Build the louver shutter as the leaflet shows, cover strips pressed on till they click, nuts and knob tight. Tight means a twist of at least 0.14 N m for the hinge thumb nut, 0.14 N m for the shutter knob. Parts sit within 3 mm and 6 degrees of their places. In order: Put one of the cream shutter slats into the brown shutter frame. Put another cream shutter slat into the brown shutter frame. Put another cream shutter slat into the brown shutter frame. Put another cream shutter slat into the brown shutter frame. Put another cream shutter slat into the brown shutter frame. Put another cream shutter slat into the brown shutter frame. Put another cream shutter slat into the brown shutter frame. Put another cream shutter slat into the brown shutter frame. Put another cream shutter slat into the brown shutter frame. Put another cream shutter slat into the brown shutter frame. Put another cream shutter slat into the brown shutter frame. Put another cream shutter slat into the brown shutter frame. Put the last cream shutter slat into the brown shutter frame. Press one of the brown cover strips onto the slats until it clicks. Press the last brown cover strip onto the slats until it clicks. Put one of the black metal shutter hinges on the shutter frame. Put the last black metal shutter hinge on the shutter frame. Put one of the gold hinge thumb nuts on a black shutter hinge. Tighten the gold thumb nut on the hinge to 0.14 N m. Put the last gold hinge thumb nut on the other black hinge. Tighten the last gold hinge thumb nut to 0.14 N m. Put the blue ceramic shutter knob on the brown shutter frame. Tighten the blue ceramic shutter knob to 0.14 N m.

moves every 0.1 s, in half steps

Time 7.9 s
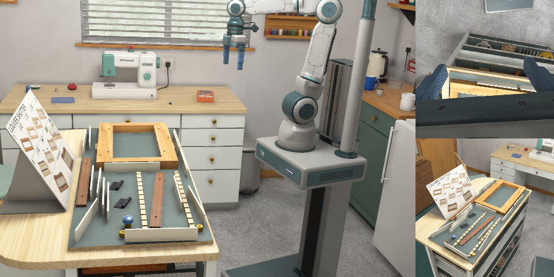C520 R530598745500600501544501410110e617537727

hold
B500500503
B500500509
B500500519
B500500530
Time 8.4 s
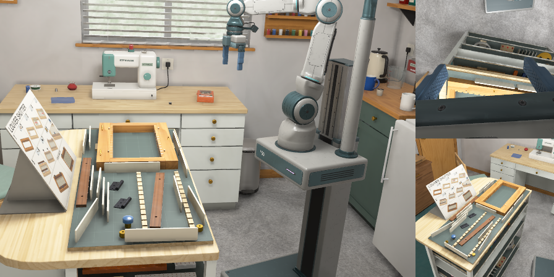C520 R530598743500600501547501412110e617537728

B500500540
B500500549
R500500497 B500500556
B500500563
B500500569
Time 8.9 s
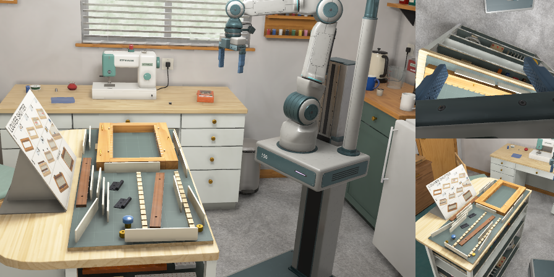C520 R527598728499600501561501420110e616537728

B500500575
B500500580
B500500584
B500500586
B500500587
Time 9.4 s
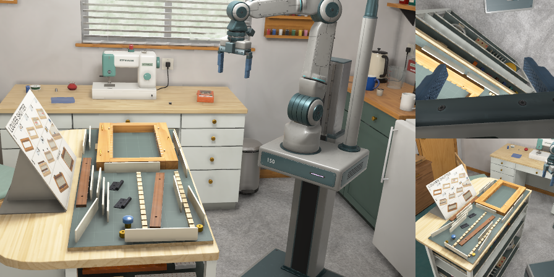C520 R530598702499600500582501443110e614537729

B500500588
B500500587
B500500584
B500500580
B500500576
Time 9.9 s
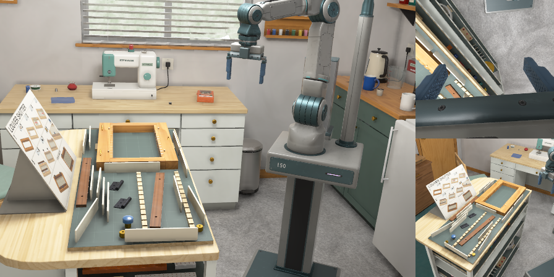C520 R540598679499600500595501470110e612537730

B500500571
B500500564
B500500556
B500500548
B500500539
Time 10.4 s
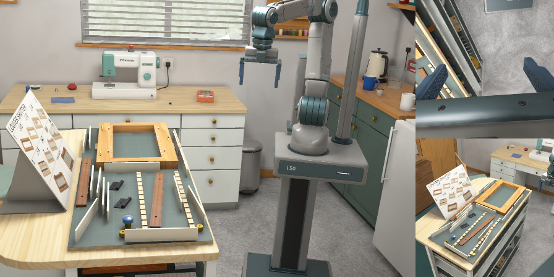C520 R551598665499600500600501490110e611537730

R499500501 B500500530
B500500520
B500500511
B505500503
B518500499
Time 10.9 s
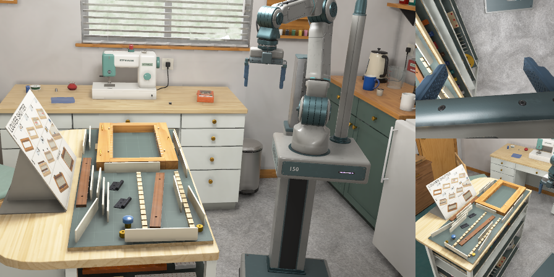C520 R554598662499600500600501496110e611537729

B535500498
B548500498
B552500497
B547500498
B534500498
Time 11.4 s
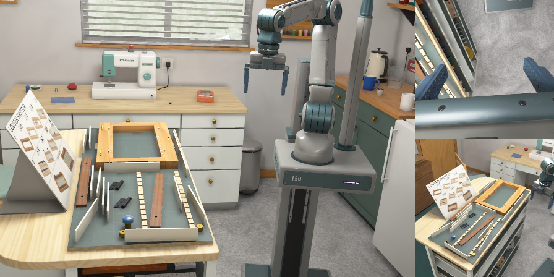C520 R552598640499600500600501495110e609537707

B516500499
B504500496
R499498507 B501500490
B504500481
B507500472
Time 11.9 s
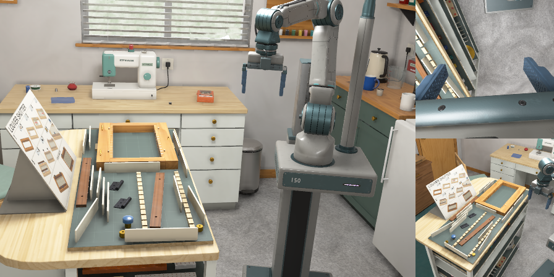C520 R550598637499600500600501491110e609537702

B509500464
B511499456
B514499449
B516499442
R499500501 B517499437
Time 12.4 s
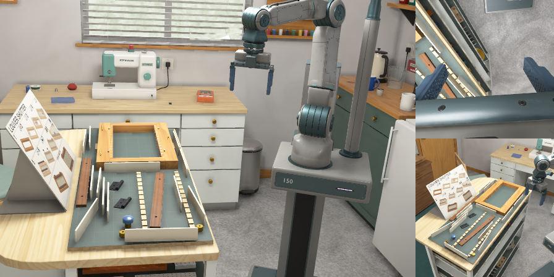C520 R539598642499600500597501474110e609537696

R499500501 B518499431
B520498426
B521498421
B522498418
B522498416
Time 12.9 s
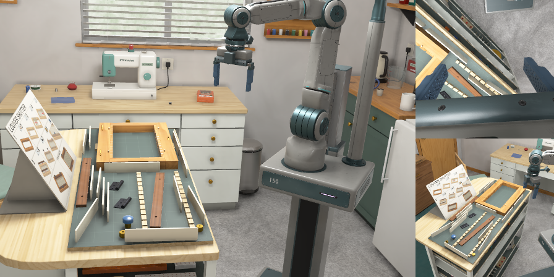C520 R526598652499600500587501451110e607537687

B522498414
B523498412
B523498412
B523498413
B523498414
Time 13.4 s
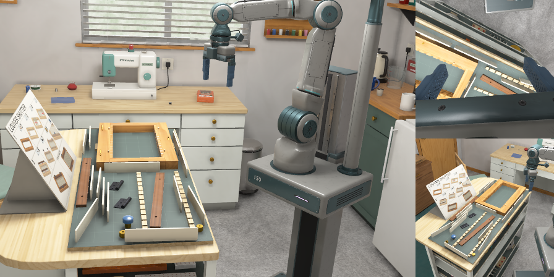C520 R513598670499600500566501425110e602537676

B523498417
B522498419
B520498423
B519498427
B517498433
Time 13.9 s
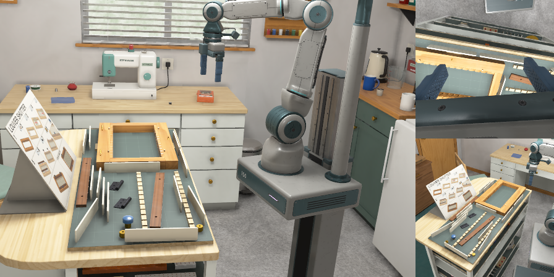C520 R507598688500600501542501409110e594537669

B516498439
B515498446
B513499452
B511499459
B509499466
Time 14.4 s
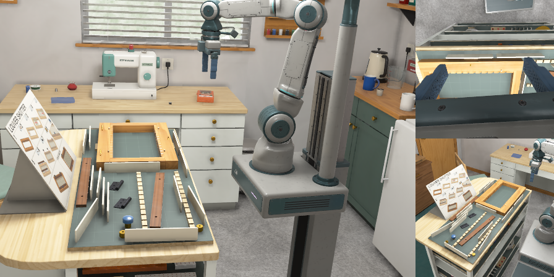C520 R506598700500600501525501403110e588537665

B507499474
B504499482
R500500497 B502499490
B503499496
B509499499
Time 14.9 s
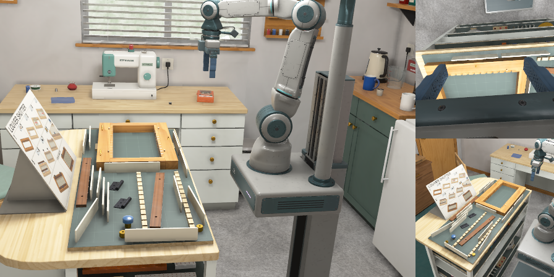C520 R506598702500600501521501402110e586537664

B513499500
B510499502
hold
hold
hold
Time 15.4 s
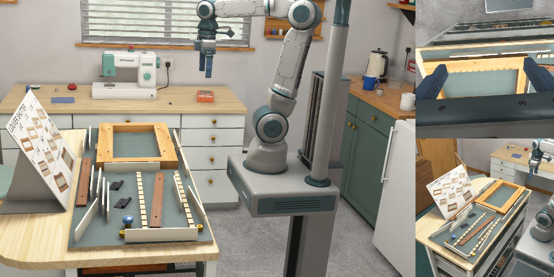C520 R503598701500600501522501402110e582537664

hold
hold
hold
hold
hold
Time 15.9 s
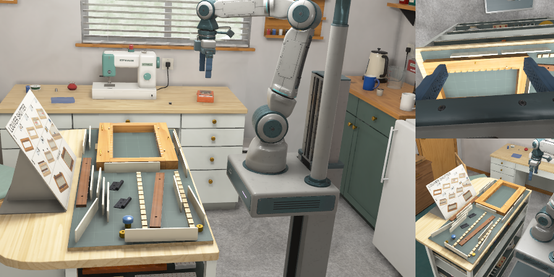C520 R503598701500600501521501402110e582537664

hold
R499514475500488500460 B500500500
R498532446500474500460
R498548417500462500460
R498556402500454500460
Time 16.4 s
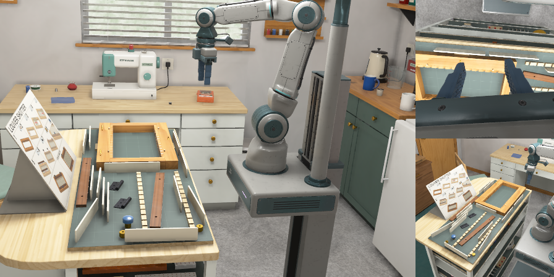C520 R502605689500600501540501408042e586537665

R498560394500450500460
R496560393500450500484
R498560391499450499500
R498560394497450500500
R498562394497450500500
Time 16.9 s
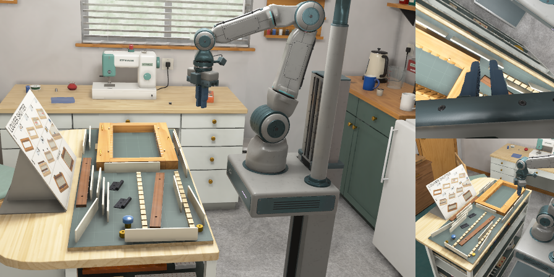C520 R501621662500600501576501435013e586538668

R498562394499452501500
R496562393500450500500
R496560393500450500500
R495560394497450500500
R495560394497450500500
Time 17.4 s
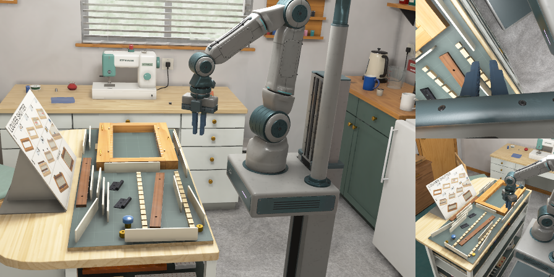C520 R500637634500600501597500474013e572535665

R495560394500450500500
R495562391500450500500
R495562391497450500500
R495560394497452500500
R493558393497460500500
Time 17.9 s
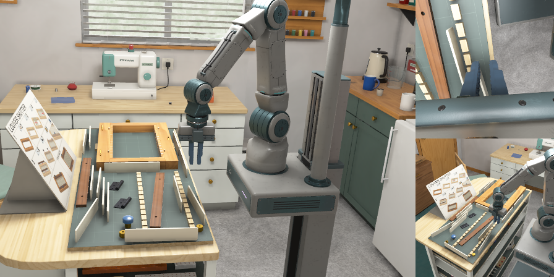C520 R499653607500600501598500517013e552535650

R495554394499468501500
R494542410499480501500
R495528435
R496514466
hold
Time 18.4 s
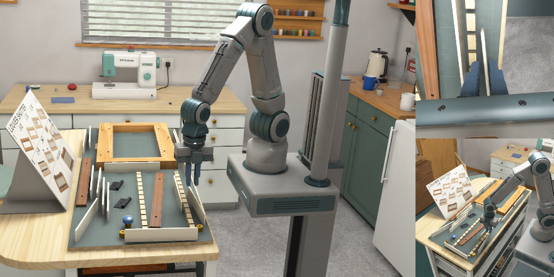C520 R498661589499600500596500529013e539539636

hold
hold
R500500500
R500502500
R501518499
R504536496
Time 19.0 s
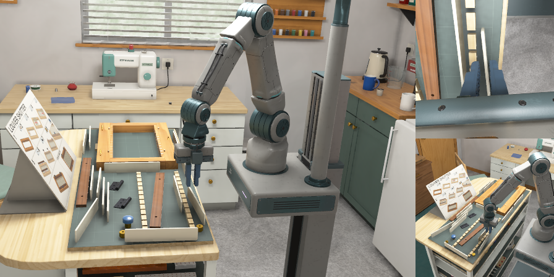C520 R498662589499600500596501529013e539540635

R503542494
R501536496
R500520500
R500508500
hold
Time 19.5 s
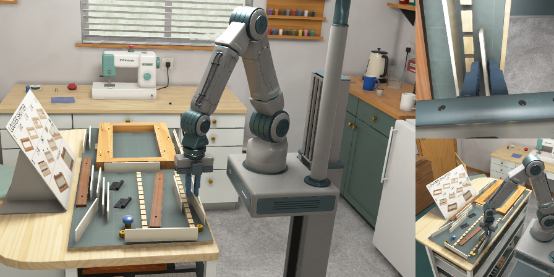C520 R498669588499600500596501529013e534542631

hold
R500500500501500499487
hold
hold
hold
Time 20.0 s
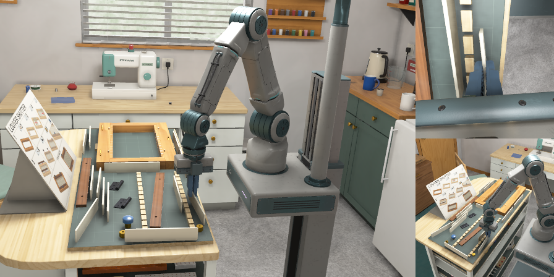C520 R498669588500600500596500529004e534542631

R499482501
R499452501
R493428516500508497500
R484420540501520490500
R470440570502536483500
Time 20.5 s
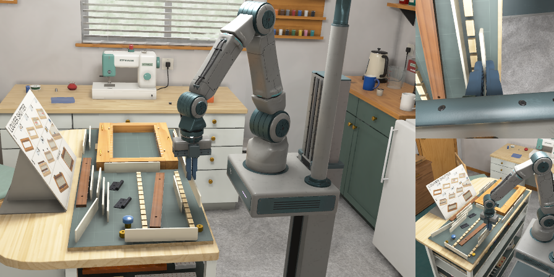C520 R497657592503600501597497523004e540539639

R457472594501550476500
R450496609499556472500
R447504612496558472500
R449504611495560473500
R447504609492560473500
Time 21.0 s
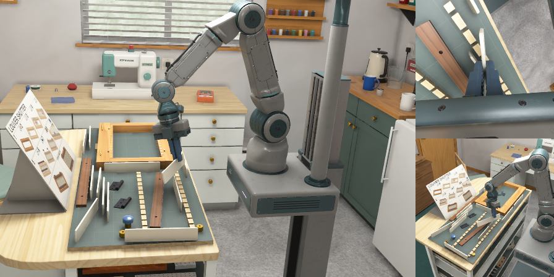C520 R485654619524597491594475476004e534539646

R446502608488560475500e444518522
R444502607486560476500
R446502605485560478500
R443502605482560481500
R439500607480560484500
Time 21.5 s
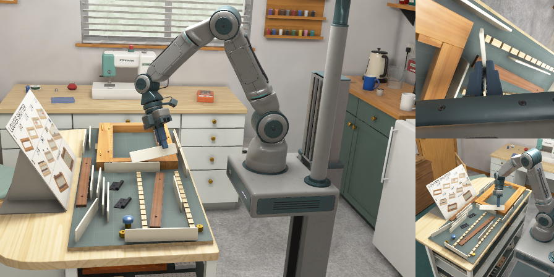C520 R470654650531586460557449436004e518545655

R437500606478560485500
R437502606476560488500
R436502604474560490500
R446512584477552492500
R465530547484536496500
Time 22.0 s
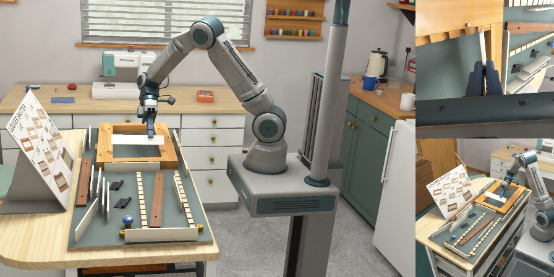C520 R455656675512572432517431430004e503556672

R483534512493518499500
R496518499497508500500
R499504499
R500500500
hold
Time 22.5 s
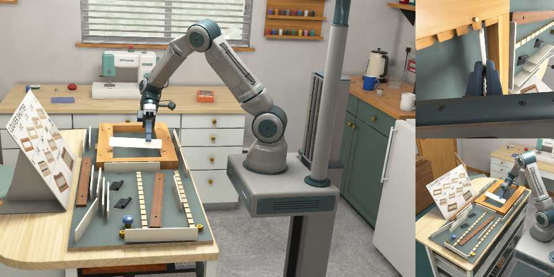C520 R453659675507571430513429430004e500559675

hold
R504504493500498500500
R505508486
R504510484
R504510487
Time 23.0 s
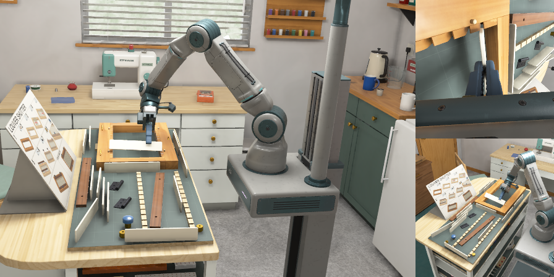C520 R454661672508571430513429431004e500559675

R502510489
R502510489
R505510491
R508510494
R507510493501498499500
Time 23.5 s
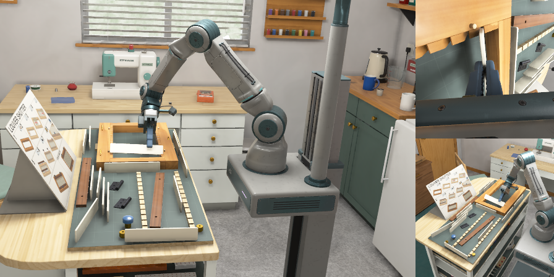C520 R455664670508571430513429431004e500560674

R504512487501496496500
R502518480501494496500
R502524477501496496500
R502522480500496497500
R502516483500498497500
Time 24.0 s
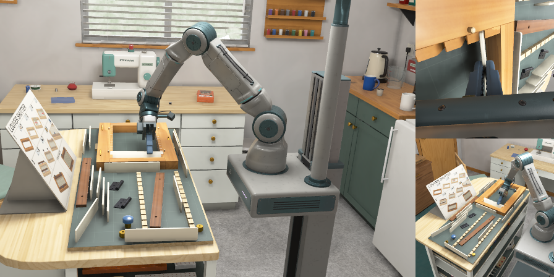C520 R456668665513571431514429431004e497562672

hold
hold
hold
R499500499500500500510
R499500499500500500509
hold
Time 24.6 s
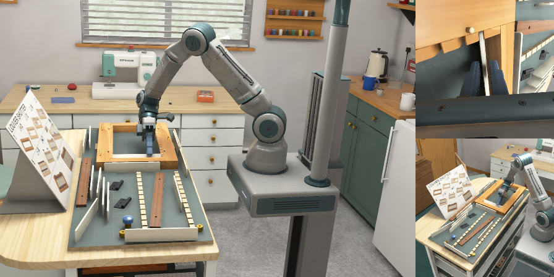C520 R456669665514571431514429431014e496562672

hold
R500496506
R497478521e504494498
R493454534501498501500
R505436513509484503500
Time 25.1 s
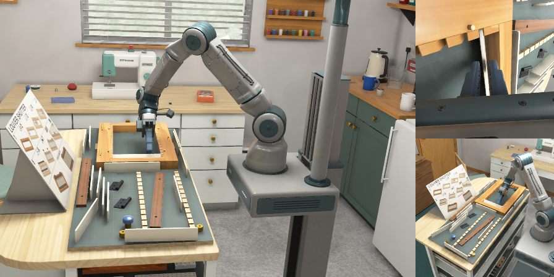C520 R455665668514571431514430430013e497561672

R520434478516468504500
R535456442523450508500
R544486426529438513500
R547502421529432519500
R544502421526430522500
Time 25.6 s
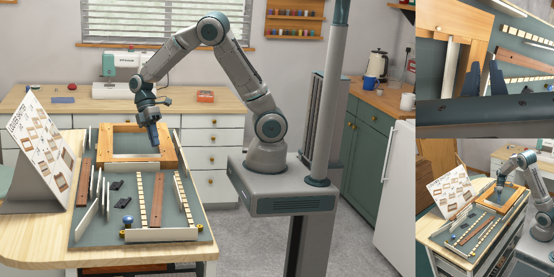C520 R464656655531585458551447432013e509550658

R541502421524432525500
R538504421522432526500
R538502418517432529500
R537502417512432531500
R535500418510432534500
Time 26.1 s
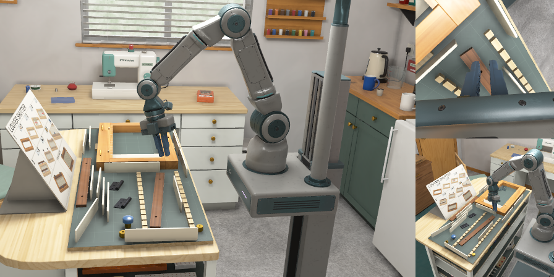C520 R473657634523597492592475470013e525542647

R534502414507434534500
R536506405502440530500
R539514400498448526500
R534518414498468517500
R528518438499486507500
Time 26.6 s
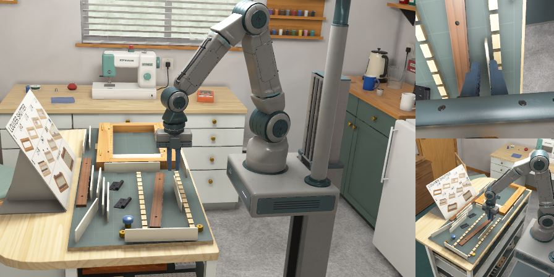C520 R482659610500600500599500517013e537539642

R514512467
hold
hold
hold
hold
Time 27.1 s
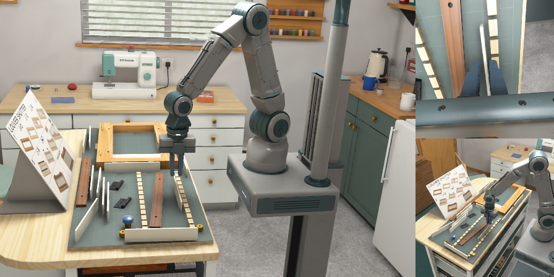C520 R484661606500600500598500518013e536539640

R500520503500498500500
R500538506
R500544506500498500500
R499536504
R500522503
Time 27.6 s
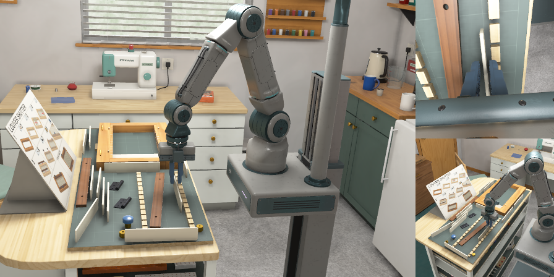C520 R484668607500600500598500519013e531542637

hold
hold
hold
hold
R500500500500500500487
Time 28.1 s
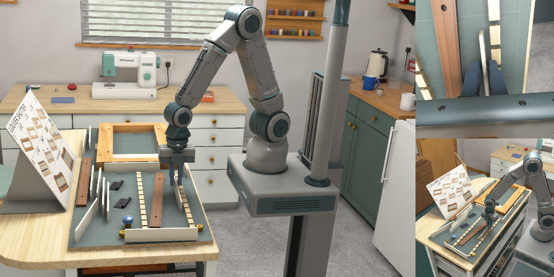C520 R484669607500600500598500519013e530542637

hold
hold
hold
R500494500
R500468500
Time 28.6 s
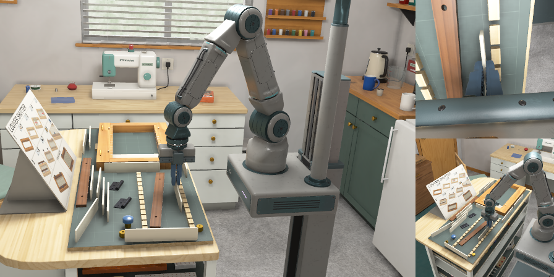C520 R484669607500600500598500519004e531542637

R499440504500502500500
R491424527501514493500
R481426556501530484500
R469454583499548475500
R463484605496560469500
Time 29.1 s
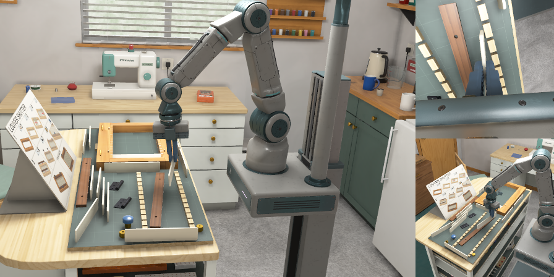C520 R480653620512599498599488495004e537538645

R459504612495564468500e444516510
R457506613490564469500
R459504609486564471500
R456502609485566472500
R451502608481566474500
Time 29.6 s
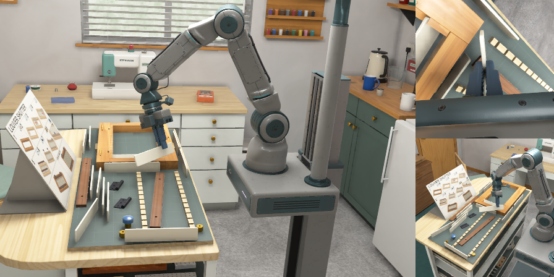C520 R469654649531592474574460446004e520544651

R450502606478566477500
R450502606474566481500
R447502607472566483500
R446504602471566487500
R448510594471562490500
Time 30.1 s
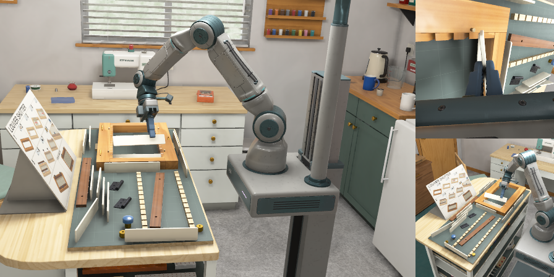C520 R456655676518576438527435429004e503555669

R467526554480546495500
R486540512489526498500e475528521
R497530489
hold
R500500500
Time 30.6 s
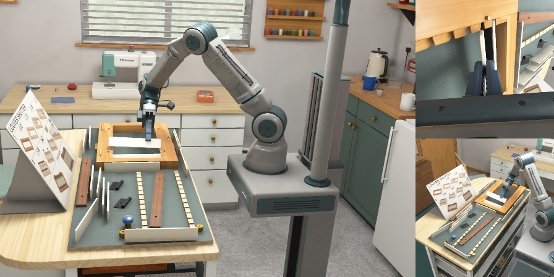C520 R453661680508571430514429430004e498562677

hold
hold
R506500500
R508500500
R507504498
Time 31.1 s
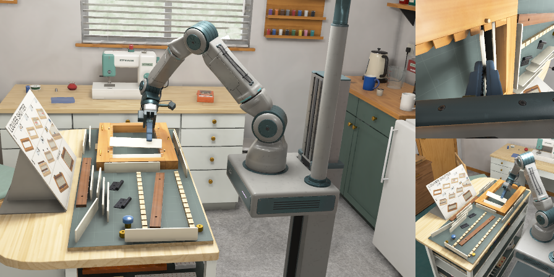C520 R454661680509571430514430430004e498561676

R504508493
R502512489
R502510489
R505508491
R507508493
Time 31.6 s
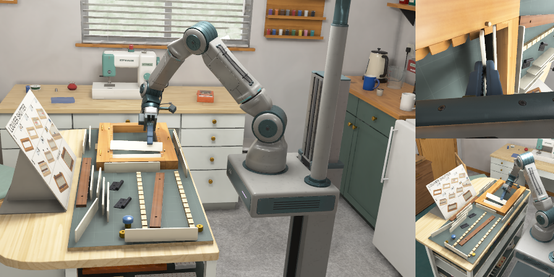C520 R455663677509571430514430430004e498562676

R505510491
R504514487500498497500
R504520481500494494500
R505524477501494493500
R506522479501496496500
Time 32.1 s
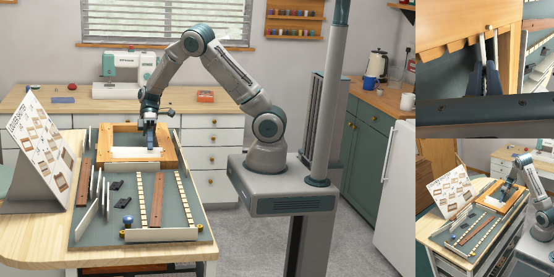C520 R455667674512571430514429431004e496563675

R504516484
R503508491
hold
hold
hold
R500500500501500499510
